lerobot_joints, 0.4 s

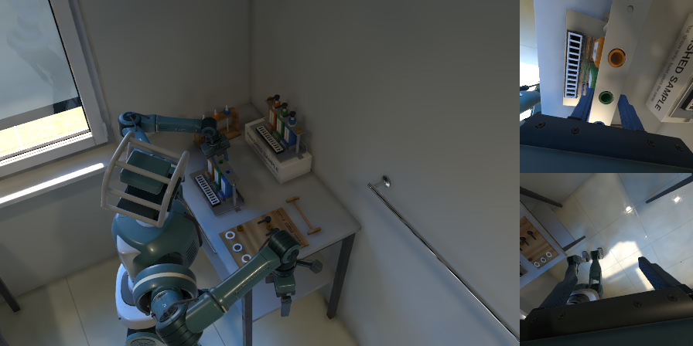R joints -9 134 36 96 -44 103 -151, 362 -316 472, 0 0 -100, 0 -100 0, 110. L joints 81 115 -87 122 -94 74 -62, 275 514 165, 18 6 -98, 92 34 19, 44. Torso joints 409. Base. Camera 186 -981 1640, 12 68 -72, 99 -16 1
{"right_j1.pos": -9.3, "right_j2.pos": 133.6, "right_j3.pos": 35.9, "right_j4.pos": 95.7, "right_j5.pos": -43.6, "right_j6.pos": 102.6, "right_j7.pos": -150.9, "right_grip.pos": 100, "left_j1.pos": 80.9, "left_j2.pos": 114.7, "left_j3.pos": -86.8, "left_j4.pos": 121.8, "left_j5.pos": -94.4, "left_j6.pos": 74.1, "left_j7.pos": -61.6, "left_grip.pos": 40, "t1.pos": 408.8, "forward.pos": 0.0, "left.pos": 0.0, "turn_left.pos": 0.0}

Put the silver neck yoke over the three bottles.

{"right_j1.pos": -9.2, "right_j2.pos": 133.5, "right_j3.pos": 35.9, "right_j4.pos": 95.8, "right_j5.pos": -43.7, "right_j6.pos": 102.6, "right_j7.pos": -150.9, "right_grip.pos": 100, "left_j1.pos": 79.0, "left_j2.pos": 109.3, "left_j3.pos": -85.1, "left_j4.pos": 116.0, "left_j5.pos": -89.8, "left_j6.pos": 81.5, "left_j7.pos": -62.8, "left_grip.pos": 32, "t1.pos": 408.9, "forward.pos": 0.2, "left.pos": -0.1, "turn_left.pos": 0.0}
